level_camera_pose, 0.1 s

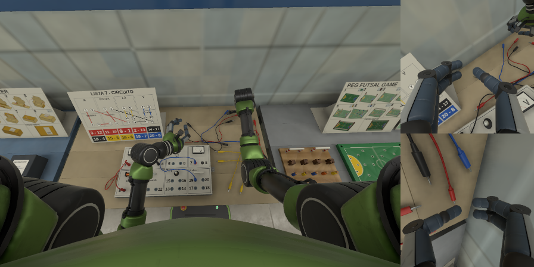R 238 764 570, 9 77 63, -28 -59 76, 17, tips 0 -18 129, 12 16 130, -12 16 130. L -85 605 365, 21 32 92, 78 50 -36, 19, tips 0 19 146, 12 -17 147, -12 -17 147. Base. Head 0 62. Camera 825, 0 88 47, 100 0 0
R559691393509577563472441576017t500500500i500500500m500500500 L479651341521532592578550464019t500500500i500500500m500500500 B500500500 E500500

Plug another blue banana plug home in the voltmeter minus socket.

R556689393524566571511425565013t500502499i500498500m500498500 L479651341521532592579550464019i500499500
